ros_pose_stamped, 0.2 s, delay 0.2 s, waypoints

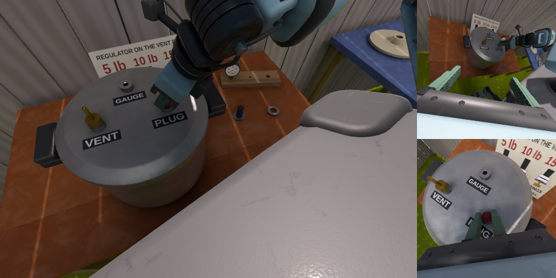R 462 -138 252, 47 28 -83, 51 -86 0, 22. L 271 239 478, 45 -62 -65, -59 -75 31, 110. Base. Head -36 57. Camera 181 -41 540, 44 -32 -84, -59 -81 0
right_pose: {position: {x: 0.4619, y: -0.1381, z: 0.2515}, orientation: {x: -0.923, y: -0.254, z: -0.278, w: 0.075}}
right_gripper: {position: 0.0220}
left_pose: {position: {x: 0.2708, y: 0.2395, z: 0.4782}, orientation: {x: 0.876, y: -0.238, z: 0.327, w: 0.264}}
left_gripper: {position: 0.1100}
base: {forward: 0.0000, left: 0.0000, turn_left: 0.000}
head: {pan: -0.633, tilt: 1.001}

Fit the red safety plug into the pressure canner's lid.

right_pose: {position: {x: 0.4621, y: -0.1382, z: 0.2317}, orientation: {x: -0.927, y: -0.253, z: -0.268, w: 0.074}}
right_gripper: {position: 0.0000}
left_pose: {position: {x: 0.2730, y: 0.2393, z: 0.4777}, orientation: {x: 0.876, y: -0.238, z: 0.326, w: 0.265}}
base: {forward: 0.0000, left: -0.0001, turn_left: 0.000}
head: {pan: -0.631, tilt: 1.001}
